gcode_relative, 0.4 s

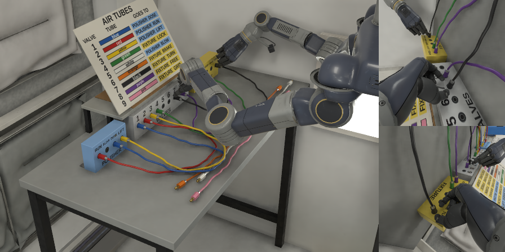R 696 -396 74, 76 -16 -62, -1 97 -26, 9, tips 15 29 125, 16 64 126, 6 43 74, -10 41 65, -21 39 59. L 700 -79 76, 67 -3 -74, 4 100 0, 13, tips 14 -26 124, 15 -65 125, 6 -44 72, -10 -41 65, -21 -40 58. Base. Camera -170 1330 933, 44 -74 -52, -87 -50 -1

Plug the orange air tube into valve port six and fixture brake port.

T1 G91 G1 X-38.3 Y1.0 Z25.6 A0.8 B2.5 C-12.4 S9.4
T1 M100 (ring) 0.1 -1.0 1.0
T2 G91 G1 X-35.8 Y48.8 Z23.6 A1.0 B-1.1 C10.5 S10.0
T2 M100 (thumb) 0.7 -1.6 0.0
T2 M100 (middle) 0.0 0.1 1.9
T2 M100 (ring) 0.0 1.1 0.7
T2 M100 (little) 0.1 1.0 1.3
